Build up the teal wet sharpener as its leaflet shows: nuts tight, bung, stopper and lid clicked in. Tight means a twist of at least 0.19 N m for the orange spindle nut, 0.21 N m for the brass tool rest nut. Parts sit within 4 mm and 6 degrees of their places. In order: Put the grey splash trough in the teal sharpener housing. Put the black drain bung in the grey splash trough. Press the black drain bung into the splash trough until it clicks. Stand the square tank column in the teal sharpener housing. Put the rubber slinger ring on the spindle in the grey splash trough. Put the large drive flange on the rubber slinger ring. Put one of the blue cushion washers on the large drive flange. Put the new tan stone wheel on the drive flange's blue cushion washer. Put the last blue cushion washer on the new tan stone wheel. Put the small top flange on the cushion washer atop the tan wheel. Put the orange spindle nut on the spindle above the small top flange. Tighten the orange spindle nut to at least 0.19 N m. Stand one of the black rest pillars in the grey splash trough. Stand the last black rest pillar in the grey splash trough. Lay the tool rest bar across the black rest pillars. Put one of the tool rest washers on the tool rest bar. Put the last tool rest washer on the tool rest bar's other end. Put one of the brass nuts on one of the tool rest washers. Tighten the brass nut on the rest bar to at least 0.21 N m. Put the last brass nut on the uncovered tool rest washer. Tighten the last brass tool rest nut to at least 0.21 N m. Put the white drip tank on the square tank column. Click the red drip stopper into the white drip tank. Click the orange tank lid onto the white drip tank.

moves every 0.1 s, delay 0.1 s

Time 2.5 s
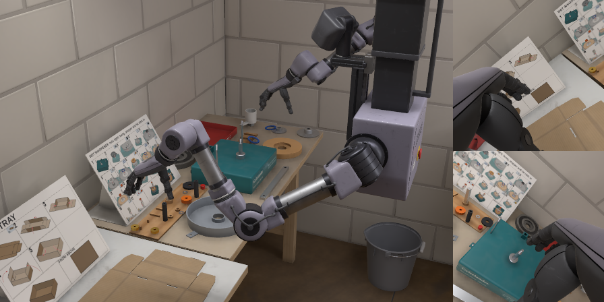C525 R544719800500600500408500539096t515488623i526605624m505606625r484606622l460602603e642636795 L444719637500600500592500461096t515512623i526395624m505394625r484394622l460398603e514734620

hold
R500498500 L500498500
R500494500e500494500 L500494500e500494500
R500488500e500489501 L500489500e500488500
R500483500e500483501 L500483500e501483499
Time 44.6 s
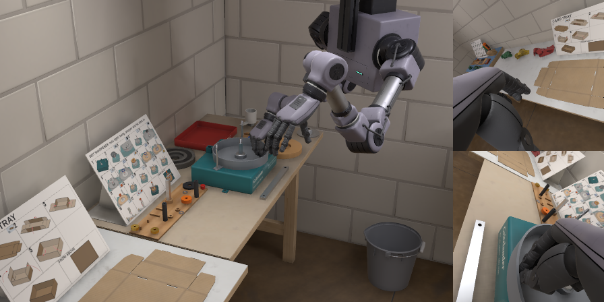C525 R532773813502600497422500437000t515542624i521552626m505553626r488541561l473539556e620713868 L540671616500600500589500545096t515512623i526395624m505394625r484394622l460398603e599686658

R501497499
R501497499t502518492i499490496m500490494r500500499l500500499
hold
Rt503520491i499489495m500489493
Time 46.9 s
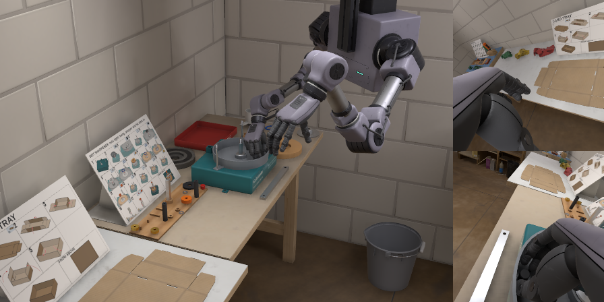C525 R532776813526595483444500417021t515529624i522565625m505564625r489540566l473537559e594704887 L540671616500600500589500545096t515512623i526395624m505394625r484394622l460398603e599686658

hold
Rt500499500i500496500m500495500
Ri500496500m500495500
Ri500496500m500495500
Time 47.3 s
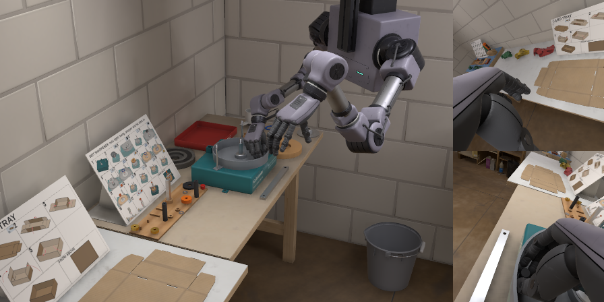C525 R532776813526595483444500417014t515531624i522561625m505559625r489540566l473537559e594704887 L540671616500600500589500545096t515512623i526395624m505394625r484394622l460398603e599686658

Ri500496500m500495500
Ri500496500m500495500
Ri500496500m500499500
Ri500495500m500501499
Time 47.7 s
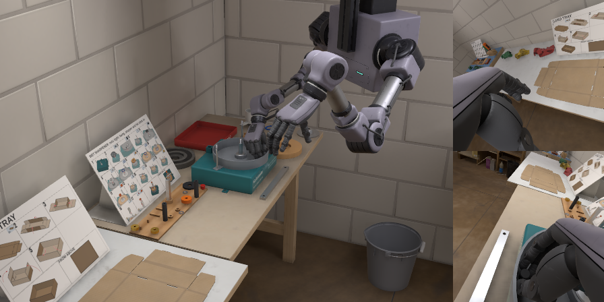C525 R532776813526595483444500417011t515529624i521556625m505554626r489540566l473537559e594704887 L540671616500600500589500545096t515512623i526395624m505394625r484394622l460398603e599686658

Rt500502500i500498500m500499499
Rt501506499i500498499m500496499
Rt501510498i500497498m500494498r500500497l500500498
Rt501508498
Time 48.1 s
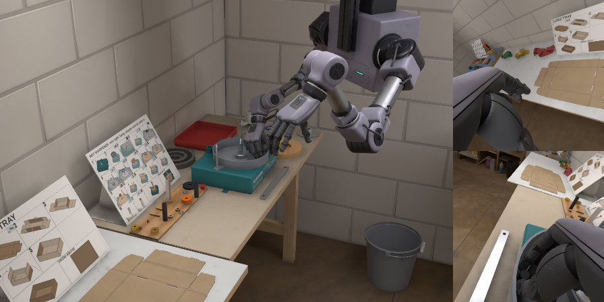C525 R532776813526595483444500417009t515530624i521555626m505553625r489540566l473537559e594704887 L540671616500600500589500545096t515512623i526395624m505394625r484394622l460398603e599686658

Rt501508498i500496498r500500497l500500497
R500499500r500500497
R500498500r500500497l500500498
R500497500l500500498
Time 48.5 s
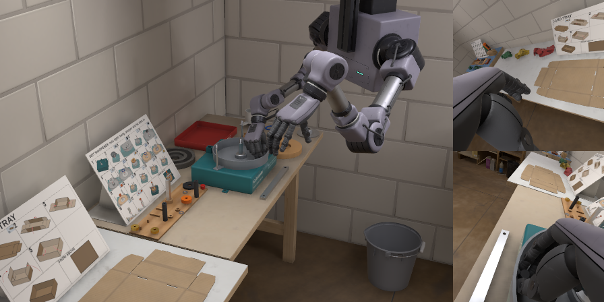C525 R532776813526595483444500417008t515530624i521555625m505553625r489540562l473537556e594704887 L540671616500600500589500545096t515512623i526395624m505394625r484394622l460398603e599686658

Rm500495498r500501497l500500498
hold
Rr500501497l500501498
hold
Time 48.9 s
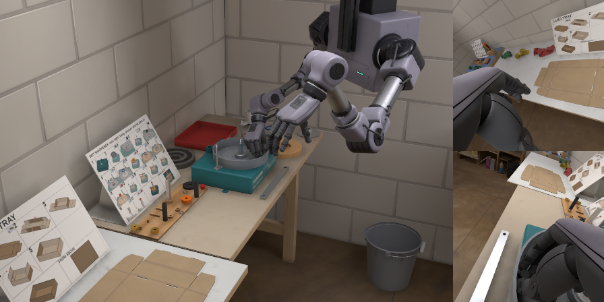C525 R532775813526595483444500417008t515530624i521555625m505553626r488541558l473538554e594703887 L540671616500600500589500545096t515512623i526395624m505394625r484394622l460398603e599685658

hold
R500501500t500504499i500498500m500497499
R500503500t500501500i500501500m500499500r500500501l500499501
Rt500499500m500501500
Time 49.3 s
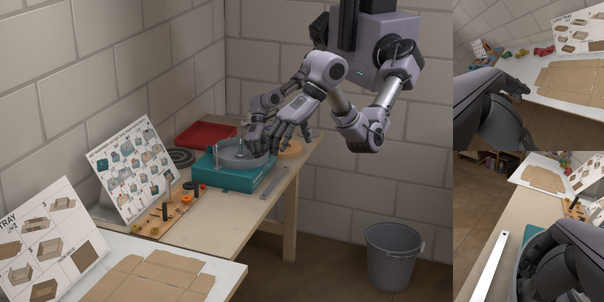C525 R532776813526595483444500417010t515529625i521555625m505553626r488541557l473538553e594704887 L540671616500600500589500545096t515512623i526395624m505394625r484394622l460398603e599686658

R500499500
R500492500t500499500i500501500m500502500
R499484500t500499500i500502500m500502500
R495478500501500501500t500495500i501505500m500506500
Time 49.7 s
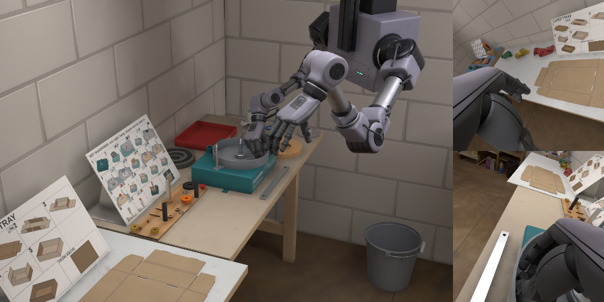C525 R532773813526595483444500417012t515528625i521557625m505555626r488541558l473537554e592701889 L540671616500600500589500545096t515512623i526395624m505394625r484394622l460398603e599686658

R490475498502500501500t500496500i501508500m500509500r500499504l500500503
R476475496503501502500t500498500m500509500r500499506l500500504
R461477495503502504500t500501500r500499506l500500504
R452482496503502505500t500503500i500502501r500500504l500500503
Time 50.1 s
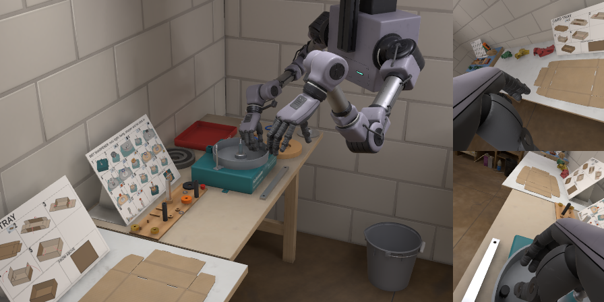C525 R522762812522596486443501418024t515525625i522564625m505564626r489540563l473537557e583697892 L540671616500600500589500545096t515512623i526395624m505394625r484394622l460398603e599686658

R449487499503503505500
R446491502503503504500i500501500r500500502
R446496504503503504500r500500501
R446501504503503505500
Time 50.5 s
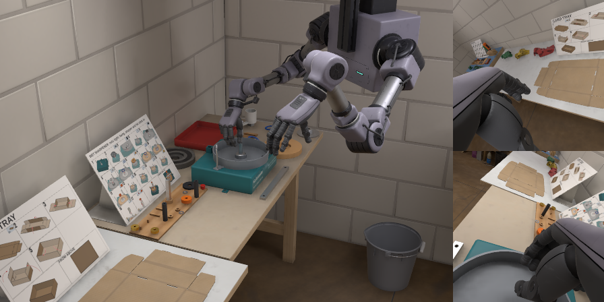C525 R499758812516598489440501420023t515528625i522565625m505565626r489540566l473537559e572705883 L540671616500600500589500545096t515512623i526395624m505394625r484394622l460398603e599686658

R447505502503503505500
R448510497503503505500
R449513492503502505500
R453514488503502504500
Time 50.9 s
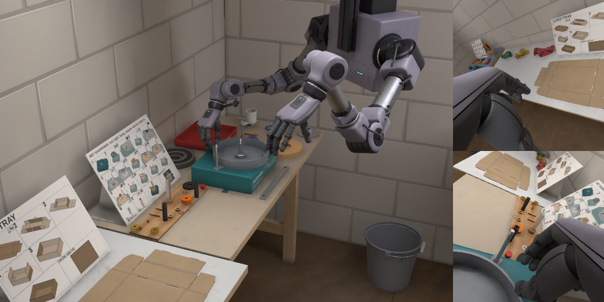C525 R476762811509599492437500422023t515528625i522566625m505565626r489540566l473537559e561716865 L540671616500600500589500545096t515512623i526395624m505394625r484394622l460398603e599686658

R459513488503502504500
R470511490503501503500
R480508493
R490505497502500502500
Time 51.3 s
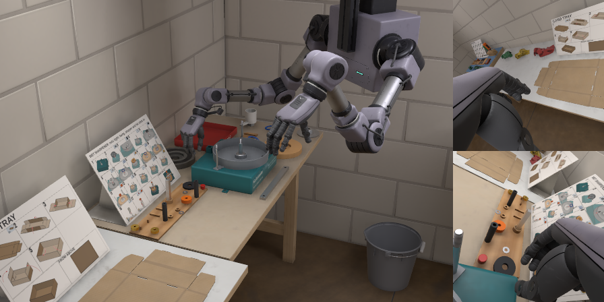C525 R462766807506600495436500423023t515528625i522566625m505565626r489540566l473537559e551719849 L540671616500600500589500545096t515512623i526395624m505394625r484394622l460398603e599686658

hold
hold
R500500500
hold
Rt500496501i500506502m500497497
